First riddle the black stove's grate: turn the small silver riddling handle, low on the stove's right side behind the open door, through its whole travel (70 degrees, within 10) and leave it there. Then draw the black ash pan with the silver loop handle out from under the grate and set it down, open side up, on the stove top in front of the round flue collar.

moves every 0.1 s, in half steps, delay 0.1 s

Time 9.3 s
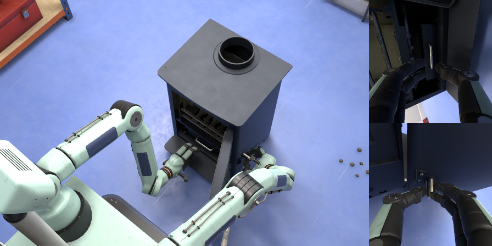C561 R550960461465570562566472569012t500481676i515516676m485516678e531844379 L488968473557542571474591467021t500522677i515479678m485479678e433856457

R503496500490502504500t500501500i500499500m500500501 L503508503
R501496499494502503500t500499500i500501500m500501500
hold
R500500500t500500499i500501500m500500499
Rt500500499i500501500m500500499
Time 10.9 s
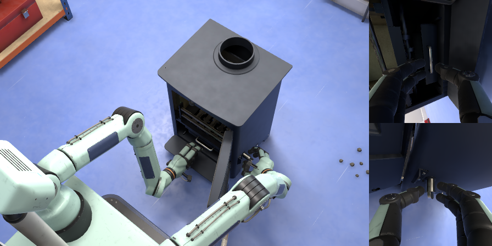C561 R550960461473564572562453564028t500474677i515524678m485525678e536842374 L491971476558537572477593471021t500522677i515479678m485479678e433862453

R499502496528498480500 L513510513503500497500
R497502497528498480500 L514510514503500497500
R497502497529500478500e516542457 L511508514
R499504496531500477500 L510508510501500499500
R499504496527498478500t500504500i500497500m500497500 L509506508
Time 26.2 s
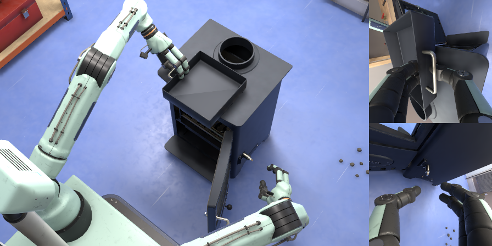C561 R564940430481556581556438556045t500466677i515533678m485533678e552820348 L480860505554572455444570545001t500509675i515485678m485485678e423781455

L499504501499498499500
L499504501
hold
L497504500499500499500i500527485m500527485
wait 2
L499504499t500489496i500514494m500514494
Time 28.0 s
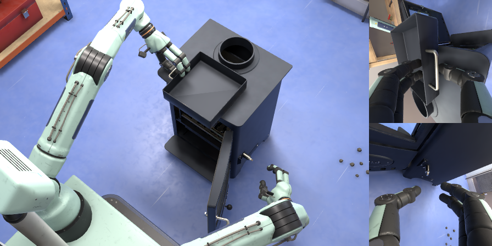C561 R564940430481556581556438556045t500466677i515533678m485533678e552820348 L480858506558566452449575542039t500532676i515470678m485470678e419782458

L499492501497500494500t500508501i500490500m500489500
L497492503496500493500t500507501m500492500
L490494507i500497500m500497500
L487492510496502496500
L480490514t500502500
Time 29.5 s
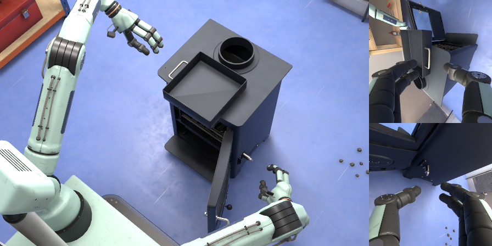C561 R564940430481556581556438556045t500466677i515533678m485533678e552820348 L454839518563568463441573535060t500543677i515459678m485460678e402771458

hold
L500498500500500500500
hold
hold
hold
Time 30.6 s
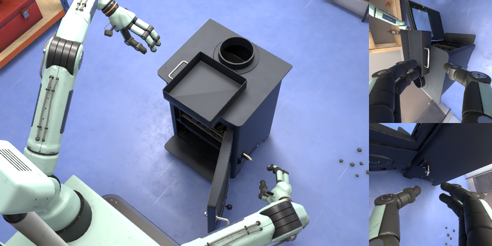C561 R564940430481556581556438556045t500466677i515533678m485533678e552820348 L452837519562569464440572534060t500543677i515459678m485460678e401769457

done
